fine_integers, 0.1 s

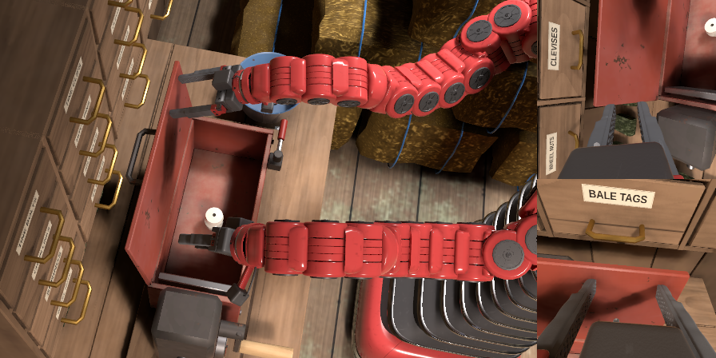R 826 44 359, 85 0 -53, 0 -100 1, 70. L 735 359 420, 64 -20 -74, -77 -17 -62, 25. Camera 634 821 1666, 0 -44 -90, -98 -17 9
82641,4430,35905,27451,84,15164,6952,73459,35868,42004,-19841,17954,-9383,2471

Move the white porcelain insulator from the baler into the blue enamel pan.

80538,5658,35399,28086,79,14410,6952,73493,35877,42025,-19841,17950,-9378,2471
